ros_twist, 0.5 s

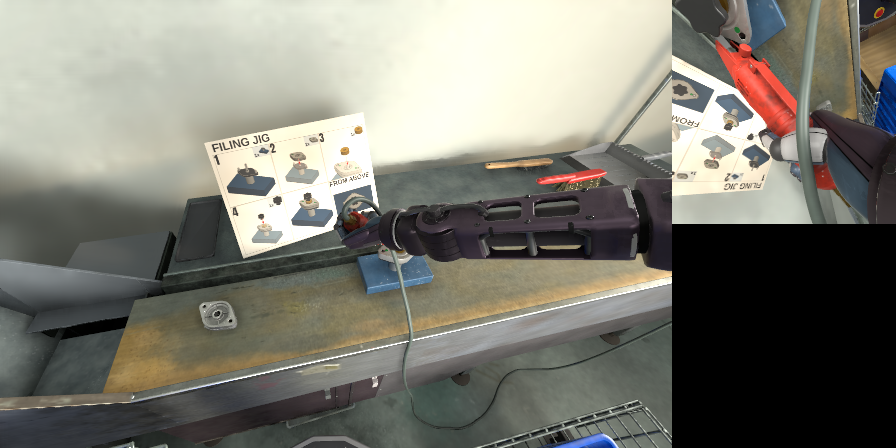R 487 155 230, 58 82 5, -38 32 -87, 0, tips 46 50 81, 21 41 96, 6 21 71, -6 22 73, -16 23 70. Base. Head 22 45. Camera 128 30 578, 66 26 -71, 37 -93 0

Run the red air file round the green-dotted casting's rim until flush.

twist: {linear: {x: 0.003, y: -0.003, z: 0.001}, angular: {x: 0.00, y: 0.00, z: 0.00}}
gripper: {position: 0.000}
thumb: {thumb_x: 0.000, thumb_y: 0.000, thumb_z: 0.000}
index: {index_x: 0.000, index_y: 0.000, index_z: 0.000}
middle: {middle_x: 0.000, middle_y: 0.000, middle_z: 0.000}
ring: {ring_x: 0.000, ring_y: 0.000, ring_z: 0.000}
little: {little_x: 0.000, little_y: 0.000, little_z: 0.000}
cmd_vel: {linear: {x: 0.000, y: 0.000}, angular: {z: 0.000}}
head: {pan: 0.00, tilt: 0.00}
